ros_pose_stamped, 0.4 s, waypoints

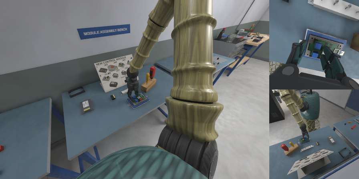R 529 -432 938, -1 0 -100, -19 -98 1, 56. Base. Head -43 42. Camera 112 -58 1514, 54 -51 -67, -68 -73 0
pose: {position: {x: 0.5294, y: -0.4320, z: 0.9375}, orientation: {x: 0.996, y: -0.094, z: -0.006, w: 0.002}}
gripper: {position: 0.0560}
base: {forward: 0.0000, left: 0.0000, turn_left: 0.000}
head: {pan: -0.751, tilt: 0.734}

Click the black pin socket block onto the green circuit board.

pose: {position: {x: 0.6643, y: -0.3404, z: 0.9222}, orientation: {x: 0.994, y: -0.106, z: 0.003, w: 0.001}}
base: {forward: -0.0001, left: 0.0000, turn_left: 0.000}
head: {pan: -0.749, tilt: 0.734}
